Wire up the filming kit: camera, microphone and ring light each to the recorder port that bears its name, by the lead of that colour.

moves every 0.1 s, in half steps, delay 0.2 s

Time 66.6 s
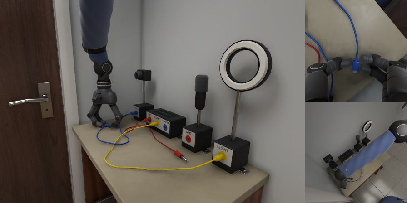C513 R446577436501600501404500528017t500479658i515519660m485519660e472439341

Rt500498500i500496500m500501500
Ri500496501m500501500
Ri500496501
Ri500496500
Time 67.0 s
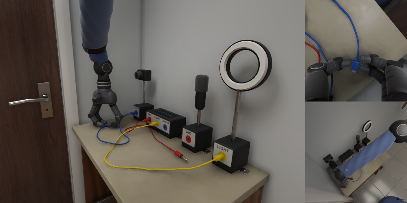C513 R446577436501600501404500528013t500480658i515515660m485517660e472439341

Ri500495500
Ri500495500
Ri500495500
Ri500495500
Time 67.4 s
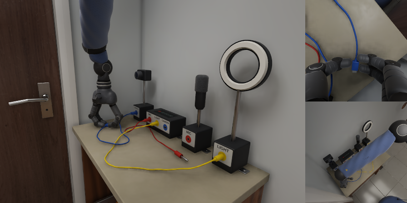C513 R446577436500600501404500528013t500478658i515510660m485517660e472439341

Rt500503499i500499499m500498499
Rt500507498i500498498m500496498
Rt500509496i500496497m500493497
Rt500509496
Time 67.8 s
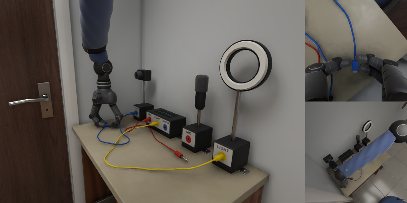C513 R446577436500600501404500528011t500478658i515508660m485517660e472439341

Rt500508497
hold
Ri500494497
hold
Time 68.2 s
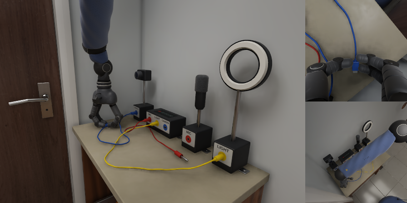C513 R446577436500600501404500528009t500481658i515508659m485517660e472439341

hold
R498480499t500512494i500491495m500490495
R501458496503500499500t500516491i500487493m500486493
R516438484507506498500t500516491
R531432468513512498500t500516491i500486492
